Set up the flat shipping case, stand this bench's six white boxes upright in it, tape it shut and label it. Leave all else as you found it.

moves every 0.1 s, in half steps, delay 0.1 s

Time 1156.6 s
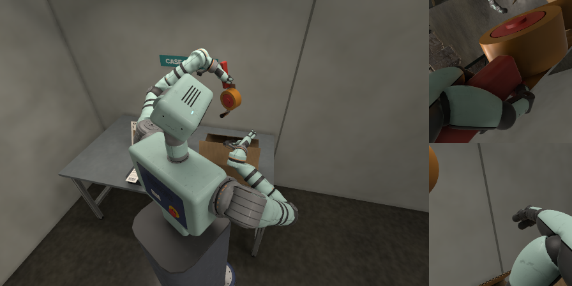C540 R532662456478541588586465538081t513469589i518610589m503611591e568677354 L521604508563543565444467576000t548459587i517464574m505472567e425616485

hold
hold
hold
Lm501491474
hold
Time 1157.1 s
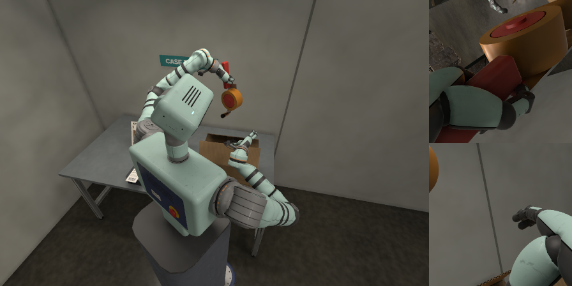C540 R535662455478541588586466537081t513469589i518610589m503611591e568677354 L523605507563543565445467576000t548459587i517464574m505472567e425616485

hold
B499497498
B498495496
B499496497
hold
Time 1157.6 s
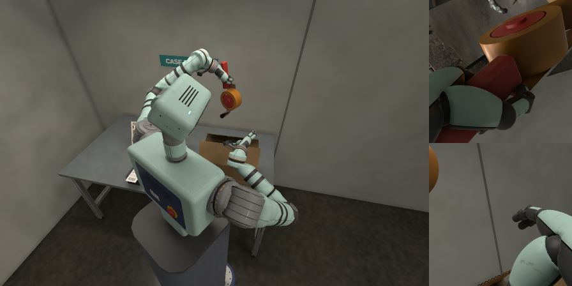C540 R535662454479541589586465537081t513469589i518610589m503611591e569677352 L524605506564543564445467577000t548459587i517464574m504472567e427616484

hold
hold
Li497498469
hold
hold
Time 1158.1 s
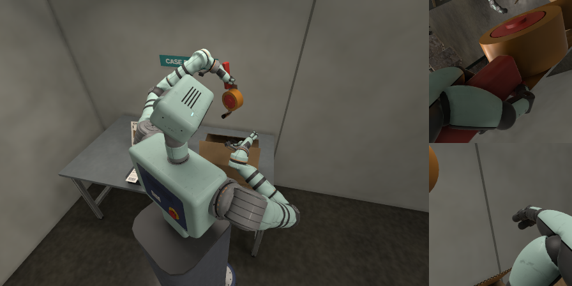C540 R535662454479541589586465537081t513469589i518610589m503611591e569677352 L524605506564543564445467577000t548459587i517464574m504472567e427616484

hold
R494496503500486500500 L471496487498484500500
R484496515500470500500 L438498485498470500500
R479496520500466500500 L424498486498464500500
R479496520500464500500e542448506 L424498486496464501500
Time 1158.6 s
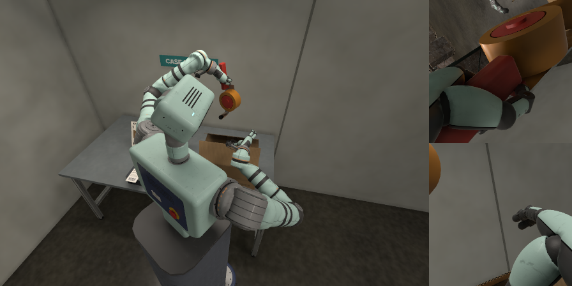C540 R533662456467541585580465549081t513469589i518610589m503611591e575671353 L516605505553543573434467568000t548459587i517464574m504472567e415613481

R481498520500464500500e540444509 L426498487496464501500
R485498519500466500500e530450511 L430498487498464500500
R487502519500468500500e521458512 L437498487498466500500
R490514520500470500500e511472514 L445498488496470501500
R496542523504480499500e492508510 L462496491496480501500
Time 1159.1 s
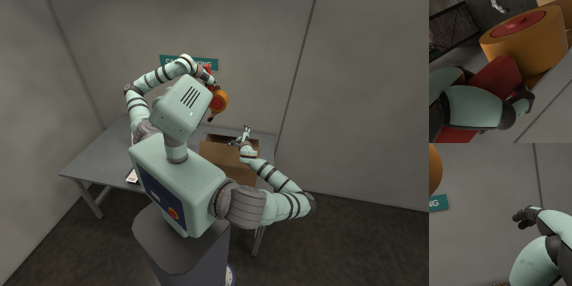C540 R527663463442541570561465571081t513469589i518610589m503611591e581660356 L495606503527544586415468542000t548459587i517464574m504472567e398606474

R502568530506490497500 L480496493498492500500m502491474
R507568550504496497500
R514560566504500497500
R514562565504500497500
R511570551t501500500
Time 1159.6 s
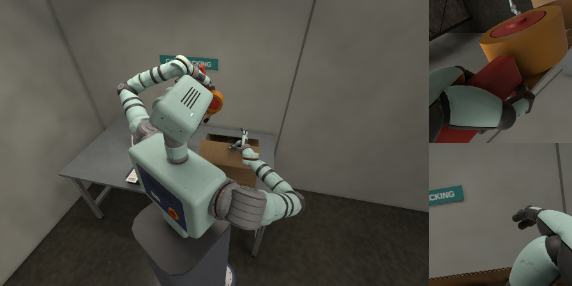C540 R529680477438540567555461574081t513469589i518610589m503611591e569671363 L491606502521544587413468537000t548459587i517464574m505472567e397605472

R510568533491502506500 L503498493
R507558515480502514500 L510502490
R505548507475502519500t497500501 L532520486501500504500
R505544505475502519500t496500501 L554538484501500508500
R505540503475500517500 L570550483499500508500m501491474
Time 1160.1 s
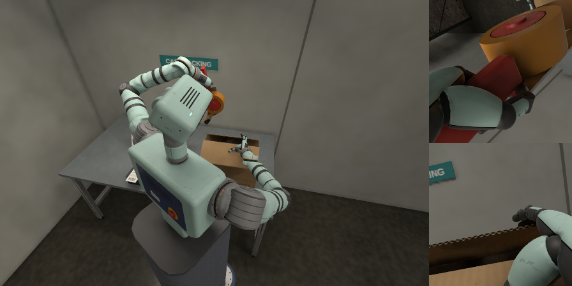C540 R530697483433542561558479578081t517469589i518610589m504611591e565670370 L496610501520544588414466537000t548459587i517464574m505472567e404608477

R505538503477500517500t494500500 L576550484499500508500
R504540501486502511500t494500499 L576532482501500506500
R501538496t494500499 L573514478i498499469
R501524494m497500500 L581514475498500500500
Rt492500499 L591522473
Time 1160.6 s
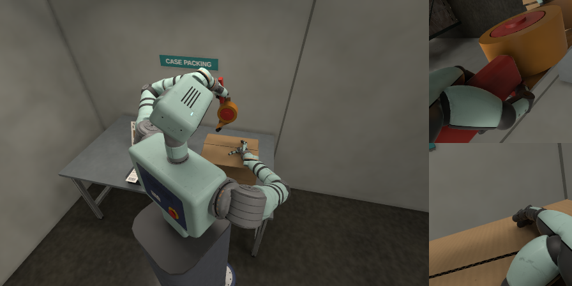C540 R531707485429544556560495580081t516469589i518610589m507611591e563668373 L516621497517544588416460536000t548459587i517464574m504472567e427613483

L597526474
Rt491499498 L597528476
Rm495499501 L597528476500502498500
Rt491498498m494499501 L597526476
L597526476497502496500
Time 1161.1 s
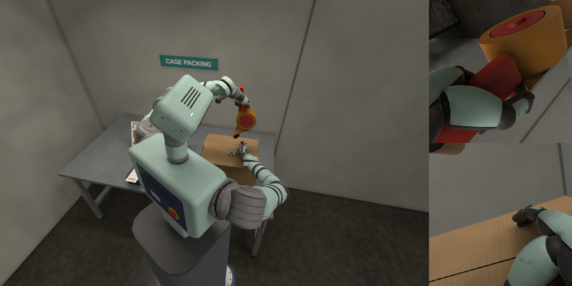C540 R531708485429544556560495580081t514470590i518610589m507611590e563668373 L543629492516544588415460536000t547459587i517464574m504472567e454619481

R501502494500498500500m493499501 L597526476
Rt492498497 L597528474
Rm493499501 L595528474
Rm493499500 L591532477
Rt492497497m493499500 L585540478500502500500
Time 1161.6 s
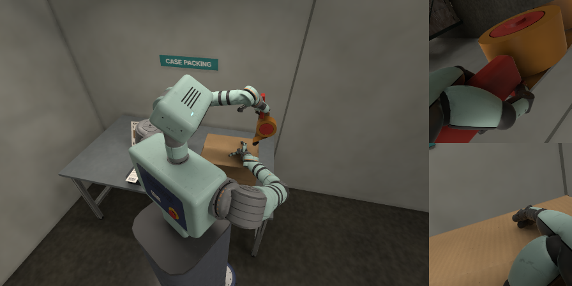C540 R531708484429544555560495580081t513469589i518610589m505611591e563668373 L570638486517545588415461536000t547458587i517464574m504472567e477623470

Rm493498500 L570554481501502506500
L552570484500502510500
Rm493498501 L541586488500502512500
Rt492498496 L533594490501502514500
L529596491501502516500
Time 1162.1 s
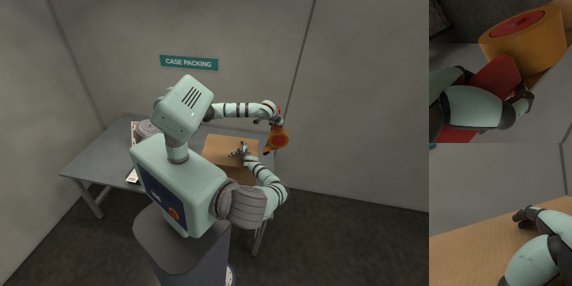C540 R531708484429544555559495580081t512468589i518610589m503611591e563668373 L587658483513544589419453535000t547458587i517464574m504472567e492630456

Rt492499496 L527588491501502516500m502491474
L515552493500502510500
Rt490499496 L501514496t474472474
Rt493499497
Rt496498497 Li497498469
